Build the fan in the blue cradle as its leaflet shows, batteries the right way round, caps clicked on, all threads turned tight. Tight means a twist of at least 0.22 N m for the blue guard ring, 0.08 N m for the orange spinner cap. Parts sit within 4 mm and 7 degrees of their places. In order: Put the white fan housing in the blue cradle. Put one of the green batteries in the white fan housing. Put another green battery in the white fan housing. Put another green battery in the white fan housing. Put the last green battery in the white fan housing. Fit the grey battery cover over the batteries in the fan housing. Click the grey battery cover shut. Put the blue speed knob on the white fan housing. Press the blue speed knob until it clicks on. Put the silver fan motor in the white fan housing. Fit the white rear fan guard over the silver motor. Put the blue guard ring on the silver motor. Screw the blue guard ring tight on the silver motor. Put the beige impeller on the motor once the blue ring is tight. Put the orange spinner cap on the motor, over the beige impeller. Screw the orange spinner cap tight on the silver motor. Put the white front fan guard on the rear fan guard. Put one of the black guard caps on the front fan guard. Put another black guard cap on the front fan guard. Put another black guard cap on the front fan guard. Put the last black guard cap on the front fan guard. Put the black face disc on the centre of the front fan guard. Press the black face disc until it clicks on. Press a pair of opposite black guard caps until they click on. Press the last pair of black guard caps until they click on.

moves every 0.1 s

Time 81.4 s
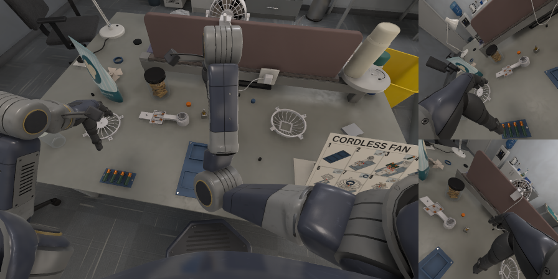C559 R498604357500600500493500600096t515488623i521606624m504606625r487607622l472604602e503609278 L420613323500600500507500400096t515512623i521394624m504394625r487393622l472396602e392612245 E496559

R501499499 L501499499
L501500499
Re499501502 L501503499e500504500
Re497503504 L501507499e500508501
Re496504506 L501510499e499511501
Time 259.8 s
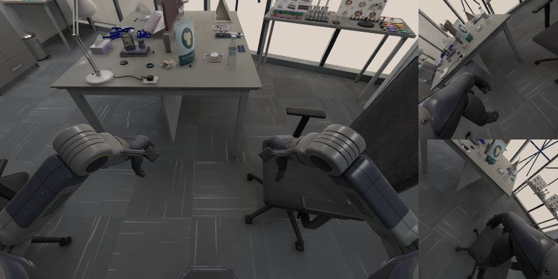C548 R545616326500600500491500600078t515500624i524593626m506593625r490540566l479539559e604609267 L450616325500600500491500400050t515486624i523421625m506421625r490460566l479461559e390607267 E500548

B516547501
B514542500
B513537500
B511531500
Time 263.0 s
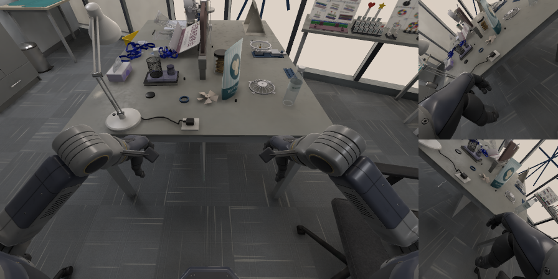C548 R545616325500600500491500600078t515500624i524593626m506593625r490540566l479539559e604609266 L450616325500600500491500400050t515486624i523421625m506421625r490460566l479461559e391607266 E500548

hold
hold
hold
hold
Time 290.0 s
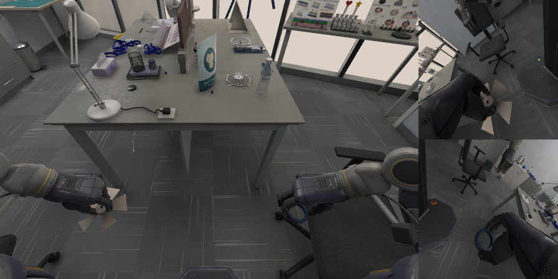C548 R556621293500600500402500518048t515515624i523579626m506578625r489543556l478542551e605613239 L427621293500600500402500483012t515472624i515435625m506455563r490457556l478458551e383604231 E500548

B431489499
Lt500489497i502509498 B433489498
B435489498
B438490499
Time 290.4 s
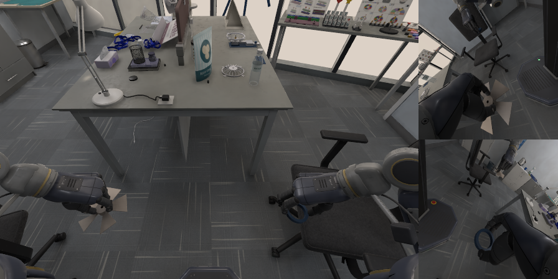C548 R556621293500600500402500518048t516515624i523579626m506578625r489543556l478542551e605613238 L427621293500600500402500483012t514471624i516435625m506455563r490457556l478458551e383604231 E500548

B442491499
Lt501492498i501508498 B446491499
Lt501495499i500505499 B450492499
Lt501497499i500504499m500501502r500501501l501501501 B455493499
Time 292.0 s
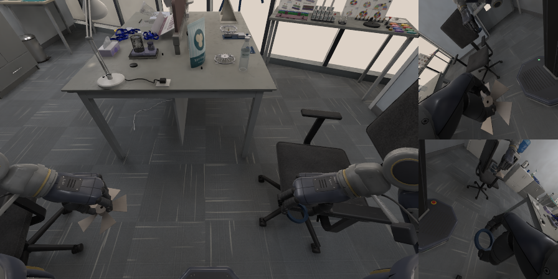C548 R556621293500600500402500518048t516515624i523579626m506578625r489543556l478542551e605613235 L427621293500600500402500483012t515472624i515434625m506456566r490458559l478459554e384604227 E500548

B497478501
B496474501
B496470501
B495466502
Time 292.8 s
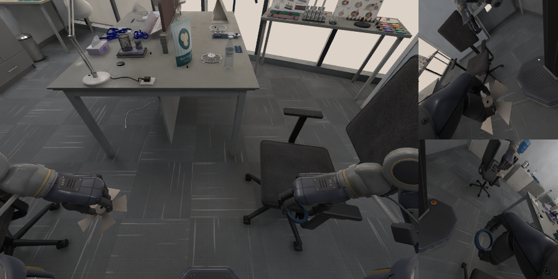C548 R556621293500600500402500518048t515516624i523579626m506578625r489543556l478542551e603613235 L427621293500600500402500483012t515472624i515434625m506456566r490458559l478459554e382604227 E500548

B492449502
B492446503
B492443503
B491440503
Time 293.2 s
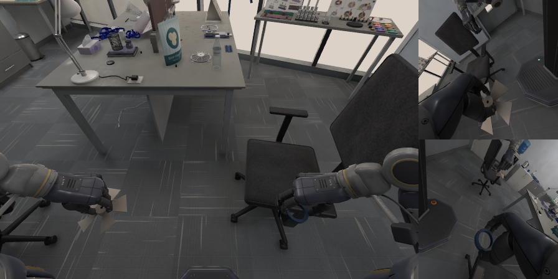C548 R556621293500600500402500518048t515516624i523579626m506578625r489543556l478542551e606613235 L427621293500600500402500483012t515472624i515434625m506456566r490458559l478459554e384604227 E500548

B491437503
B490435503
B490434503
B490432503
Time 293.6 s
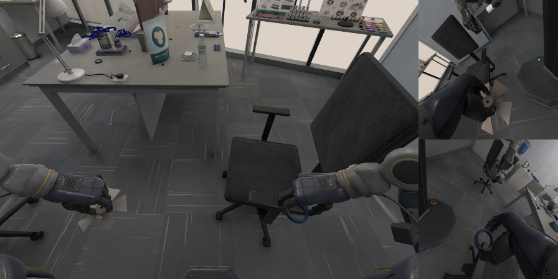C548 R556621293500600500402500518048t515516624i523579626m506578625r489543556l478542551e602613235 L427621293500600500402500483012t515472624i515434625m506456566r490458559l478459554e380604227 E500548

B490430503
B489429504
B489428504
B489427503
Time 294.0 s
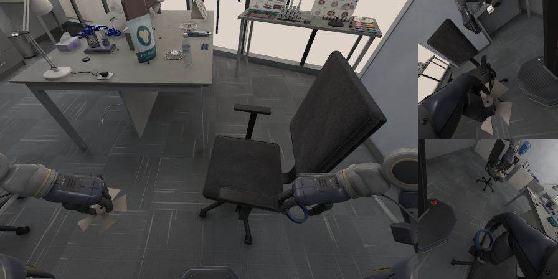C548 R556621293500600500402500518048t515516624i523579626m506578625r489543556l478542551e602613235 L427621293500600500402500483012t515472624i515434625m506456566r490458559l478459554e380604227 E500548

B489426503
B489426504
B490426504
B490426503
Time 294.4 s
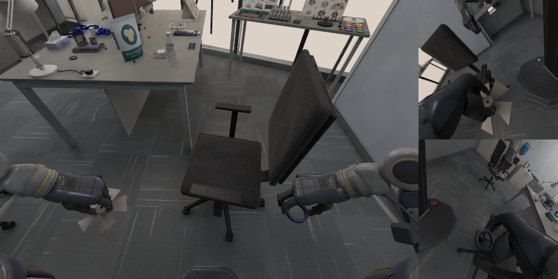C548 R556621293500600500402500518048t515516624i523579626m506578625r489543556l478542551e601613235 L427621293500600500402500483012t515472624i515434625m506456566r490458559l478459554e380604228 E500548

B489426503
B489427504
B489428504
B489429503
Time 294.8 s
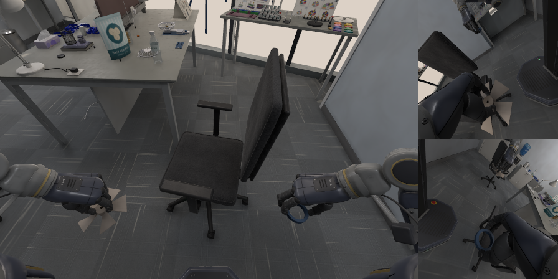C548 R556621293500600500402500518048t515516624i523579626m506578625r489543556l478542551e601613235 L426621293500600500402500483012t515472624i515434625m506456566r490458559l478459554e380604228 E500548

B490430503
B490432503
B490434503
B491437503
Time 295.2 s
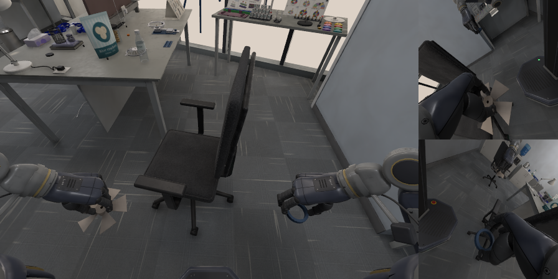C548 R555621293500600500402500518048t515516624i523579626m506578625r489543556l478542551e602613235 L426621293500600500402500483012t515472624i515434625m506456566r490458559l478459554e380604227 E500548

B491439503
B491441503
B492443503
Lt502495499i500503499m500500501 B492446503
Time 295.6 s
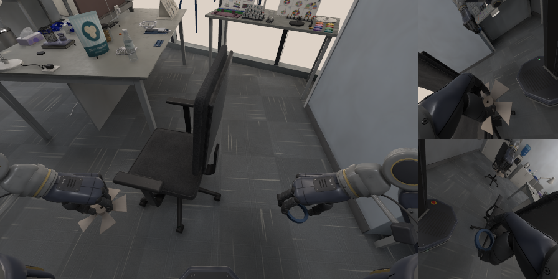C548 R555621293500600500402500518048t515516624i523579626m506578625r489543556l478542551e602613235 L426621293500600500402500483012t515472624i515434625m506456566r490458559l478459554e381604227 E500548

B492450503
B493453502
B494457502
B494460502
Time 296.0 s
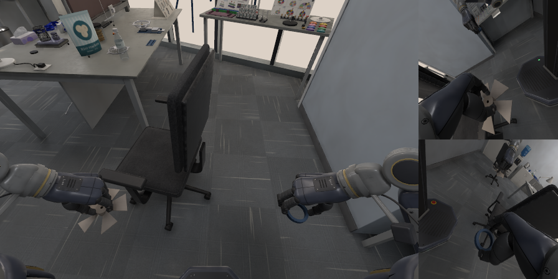C548 R555621293500600500402500518048t515516624i523579626m506578625r489543556l478542551e603613235 L426621293499600500402499483012t516472624i515434625m506456567r490458559l478459554e382604227 E500548

Lt500496499i501505499 B495464502
B495467501
B496471501
B496475501
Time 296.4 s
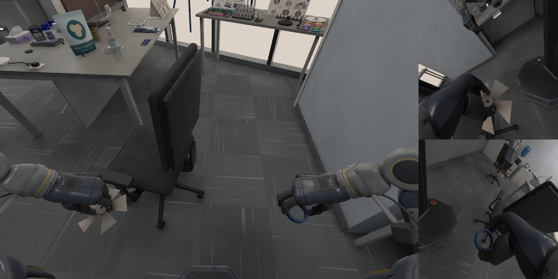C548 R555621293500600500402500518048t515516624i523579626m506578625r489543556l478542551e605613235 L426621293500600500402499483012t516472624i516434625m506456567r490458559l478459554e384604227 E500548

B497480501
B497484501
B498488501
B499492501
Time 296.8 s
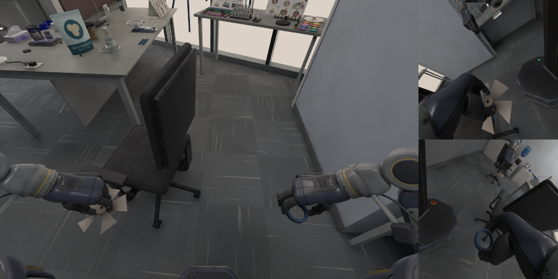C548 R555621293500600500402500518048t515516624i523579626m506578625r489543556l478542551e605613235 L426621293500600500402499483012t516472624i516434625m506456567r490458559l478459554e383604227 E500548

hold
Rt502519497 B501497503
B502492509
B503485517
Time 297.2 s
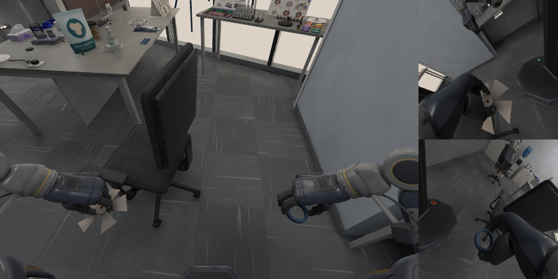C548 R556621293500600500402500518048t516515624i523579626m506578625r489543556l478542551e606613234 L427621293500600500402500483012t516472624i516434625m506456567r490458559l478459554e385604227 E500548

B504478525
B506471533
Lt499496499 B508464540
B510459547
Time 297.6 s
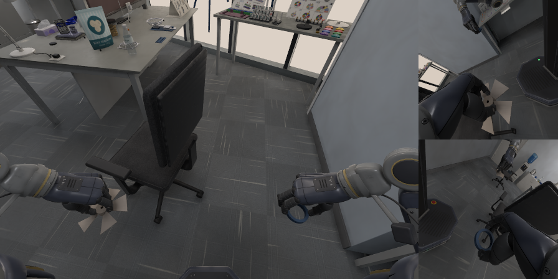C548 R556621293500600500402500518048t516515624i523579626m506578625r489543556l478542551e606613235 L427621293500600500402500483012t516472624i516434625m506456567r490458559l478459554e385604227 E500548

B511454553
B512449559
B514444564
B516440569
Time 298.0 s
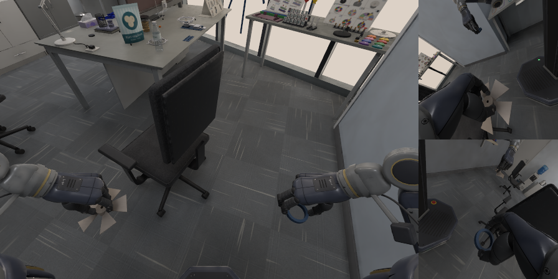C548 R556621294500600500402500518048t516515624i523579626m506578625r489543556l478542551e603613232 L427621293500600500402500483012t515472624i516434625m506456567r490458559l478459554e381604230 E500548

B516437573
B517435576
B518433578
B518431579
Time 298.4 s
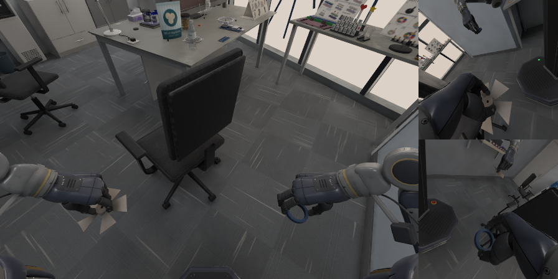C548 R556621293500600500402500518048t516515624i523579626m506578625r489543556l478542551e602613231 L427621293500600500402500483012t515472624i516434625m506456567r490458559l478459554e381604230 E500548

B518431580
B519431580
B519431579
Rt500519496i500491499 B518432578
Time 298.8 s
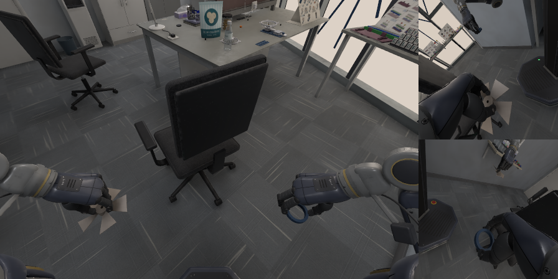C548 R556621293500600500402500518048t516515624i523579626m506578625r489543556l478542551e602613231 L426621293500600500402500483012t515472624i516434625m506456567r490458559l478459554e380604230 E500548

B517435576
B516438572
B515441568
B514445564
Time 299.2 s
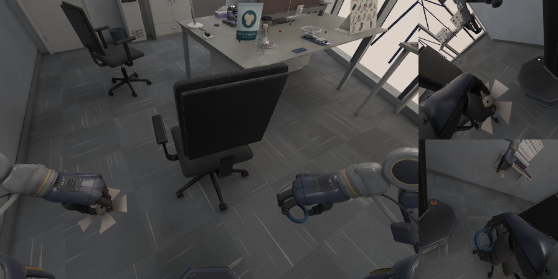C548 R555621293500600500402500517048t515516624i524579626m507578625r489543556l478542551e602613232 L426621293500600500402500483012t515472624i516434625m506456567r490458559l478459554e381604229 E500548

B512450558
B511455552
B509460546
B508465540
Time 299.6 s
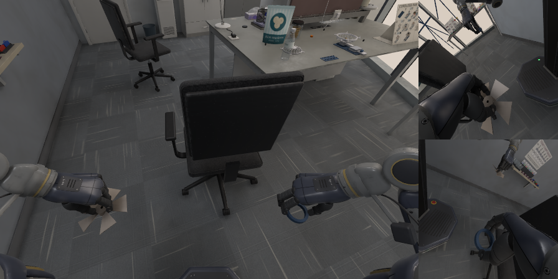C548 R555621293500600500402500517048t515516624i524579626m507578625r489543556l478542551e603613233 L426621293500600500402499483012t515472624i516434625m506456567r490458559l478459554e382604228 E500548

B506472532
B505479524
B503485517
Rt502518497m499491498 B501492509
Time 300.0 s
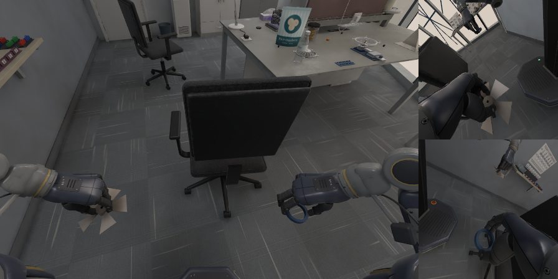C548 R555621293500600500402500517048t515516624i524579626m507578625r489543556l478542551e605613234 L426621293499600500402499483012t515472624i516434625m506456567r490458559l478459554e384604226 E500548

hold
Lt501496499i500504499
hold
hold
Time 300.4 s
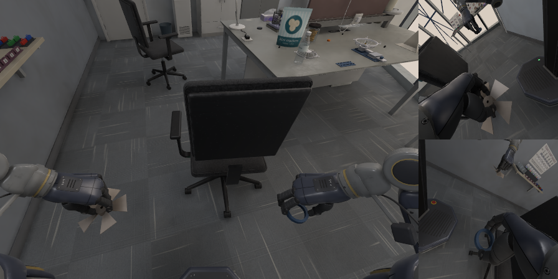C548 R556621293500600500402500518048t516516624i524579626m506578625r489543556l478542551e606613235 L427621293500600500402500483012t515472624i515434625m506456567r490458559l478459554e385604227 E500548

R501500500
hold
hold
hold
B500499500
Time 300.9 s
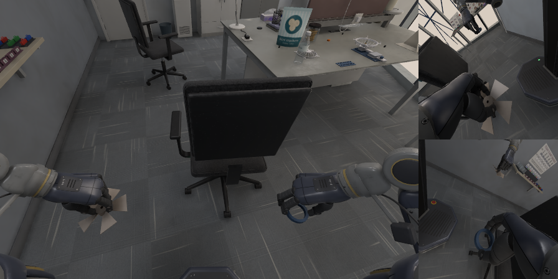C548 R556621293500600500402500518048t516516624i524579626m506578625r489543556l478542551e606613235 L427621293500600500402500483012t515472624i515434625m506456567r490458559l478459554e384604227 E500548

B501496501
B502491501
B503486502
B503481503
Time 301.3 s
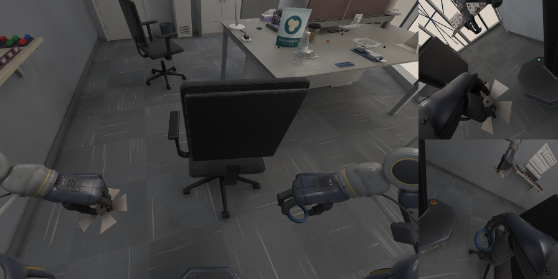C548 R556621293500600500402500518048t516516624i524579626m506578625r489543556l478542551e605613234 L427621293500600500402500483012t515472624i515434625m506456567r490458559l478459554e384604227 E500548

B504476504
B506472504
B507468504
B507464505
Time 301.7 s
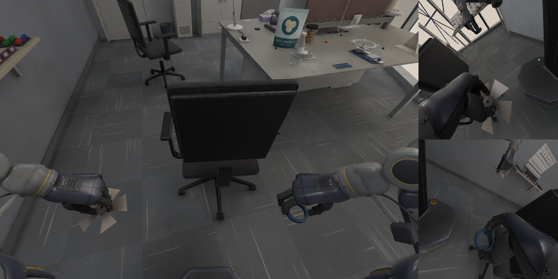C548 R556621293500600500402500518048t516516624i524579626m506578625r489543556l478542551e606613235 L427621293500600500402500483012t515472624i515434625m506456567r490458559l478459554e385604227 E500548

B508460506
B509456507
B509451507
B510448508
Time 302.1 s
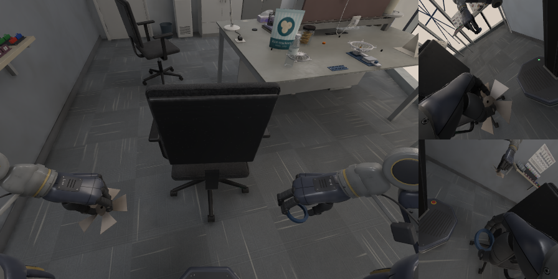C548 R556621293500600500402500518048t516516624i524579626m506578625r489543556l478542551e603613234 L427621293500600500402500483012t515472624i515434625m506456567r490458559l478459554e382604227 E500548

B511445508
B512442509
B512439509
Rt501519496i498491498m501491498 B513437510
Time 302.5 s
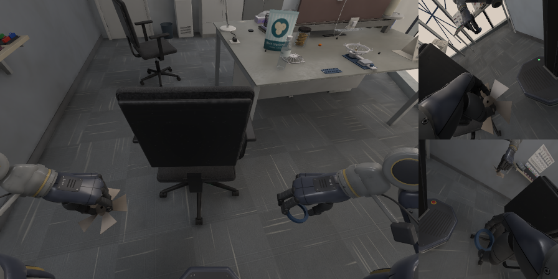C548 R556621293500600500402500518048t516516624i524579626m506578625r489543556l478542551e602613234 L427621293500600500402500483012t515472624i515434625m506456567r490458559l478459554e381604226 E500548

B513435510
B514433510
Rt501522496i499489499m500490498 B514431510
Rt501523496m500489498 B514429510
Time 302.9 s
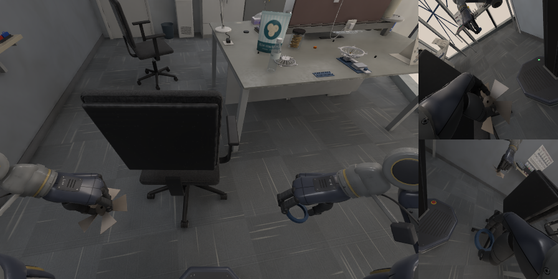C548 R556621293500600500402500518048t516516624i524579625m507578625r489543556l478542551e602613234 L427621293500600500402500483012t515472624i515434625m506456567r490458559l478459554e380604227 E500548

B514428511
B515427511
Rt501521496 B515427511
Rt501519497i498489499m500490498 B515427511
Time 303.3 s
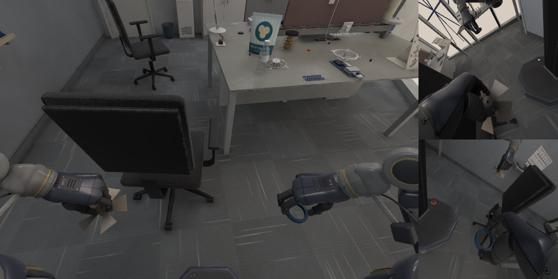C548 R556621293500600500402500518048t516516624i524579625m507579626r489543556l478542551e601613233 L426621293500600500402500483012t515472624i515434625m506456567r490458559l478459554e380604227 E500548

Ri498490499 B515428511
Rt501518497 B515428510
Ri499491499m500491498 B514429510
B514430511
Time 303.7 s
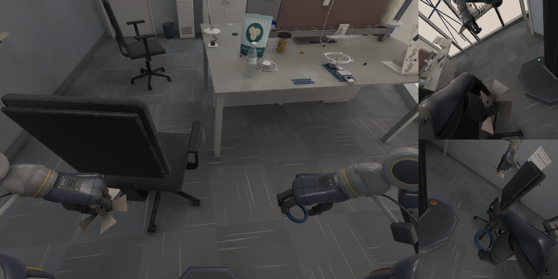C548 R556621293500600500402500518048t516516624i523579626m507578626r489543556l478542551e602613233 L426621293500600500402500483012t515472624i515434625m506456567r490458559l478459554e380604226 E500548

B514431511
B514432510
B513435509
B512438509
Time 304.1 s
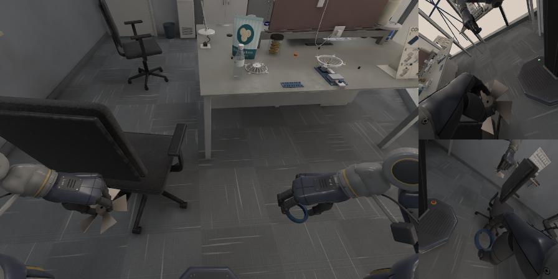C548 R555621293500600500402500518048t516516624i523579626m507578626r489543556l478542551e602613234 L426621293499600500402499483012t515472624i515434625m506456567r490458559l478459554e380604226 E500548

B512440509
B512442509
B511446508
B510449507
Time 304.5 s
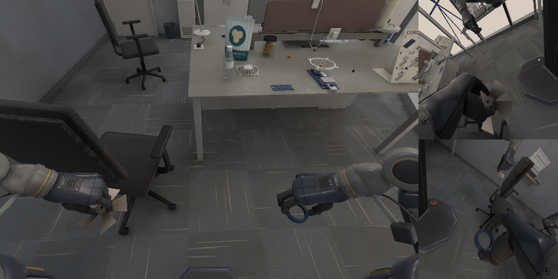C548 R555621293500600500402500518048t516516624i523579626m507578626r489543556l478542551e602613234 L426621293499600500402499483012t515472624i515434625m506456567r490458559l478459554e381604226 E500548

B509453507
B509456507
B508460506
B507465505
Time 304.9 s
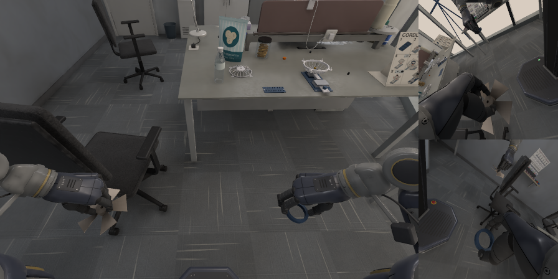C548 R555621293500600500402500518048t516516624i523579626m507578626r489543556l478542551e605613235 L426621293500600500402499483012t515472624i515434625m506456567r490458559l478459554e384604227 E500548

B506469505
B505473504
B504478503
B504483503
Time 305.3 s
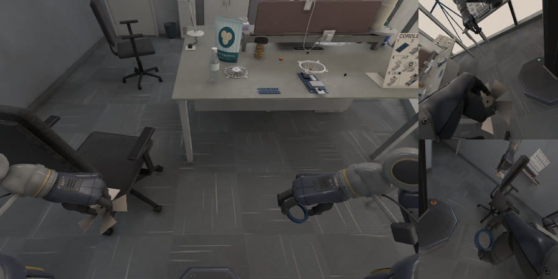C548 R555621293500600500402500518048t516516624i523579626m507578626r489543556l478542551e604613234 L426621293499600500402499483012t515472624i515434625m506456567r490458559l478459554e383604227 E500548

B503487502
B501492501
Lt499496499 B501496500
Rt500519497 B502497500
